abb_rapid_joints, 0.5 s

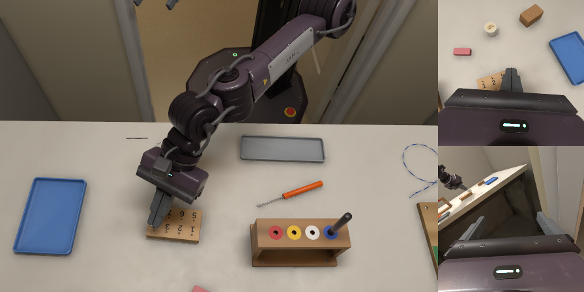R joints -21 42 -57 104 39 13 -138, 337 -85 9, 87 45 -20, 37 -86 -34, 110. L joints 17 22 4 74 -10 -53 31, 656 456 57, 60 28 -74, 42 -91 0, 1. Torso joints 773. Camera 715 679 721, -32 -37 -87, -81 59 5
T_ROB_R: MoveAbsJ [-21.5,42.3,-57.3,103.9,38.5,13.1,-138.3], vmax, fine, tool0;
T_ROB_R: g_MoveTo 110.0;
T_ROB_L: MoveAbsJ [17.4,22.4,4.0,73.6,-9.6,-52.6,31.3], vmax, fine, tool0;
T_ROB_L: g_MoveTo 0.7;
Set_torso [772.8];

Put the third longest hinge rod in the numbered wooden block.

T_ROB_L: MoveAbsJ [17.3,22.4,3.8,73.1,-9.3,-52.0,31.2], vmax, fine, tool0;
T_ROB_L: g_MoveTo 0.0;
